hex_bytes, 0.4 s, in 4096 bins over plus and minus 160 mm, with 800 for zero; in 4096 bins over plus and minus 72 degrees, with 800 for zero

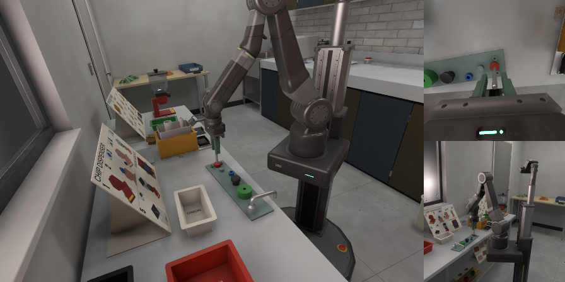R -26 467 836, 0 100 0, -35 0 94, 30. Base. Camera 564, -4 45 89, 100 9 0

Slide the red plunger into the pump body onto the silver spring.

8058047F7800800800FFF800800800
